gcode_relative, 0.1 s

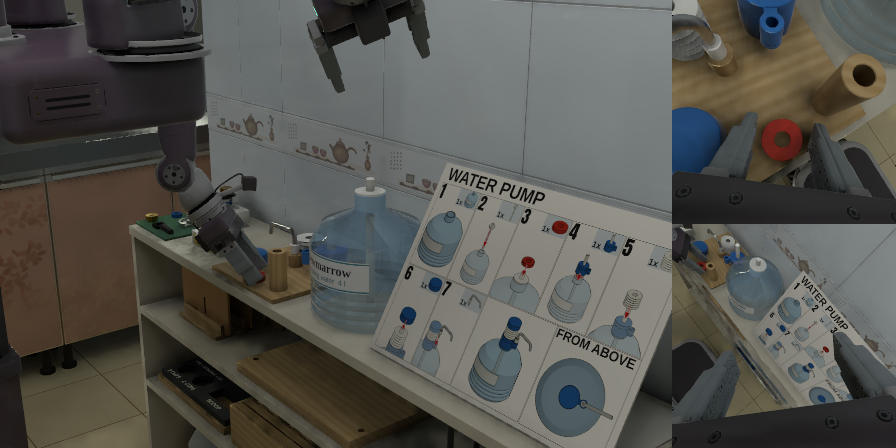R 299 -280 452, 56 39 -73, 80 -48 36, 94. L 400 190 28, 45 -37 -81, -63 -78 0, 52. Base. Camera -337 -1069 583, 56 77 -31, 81 -59 -1

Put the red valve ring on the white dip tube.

T2 G91 G1 X0.0 Y0.0 Z0.0 A0.0 B0.0 C0.0 S29.5
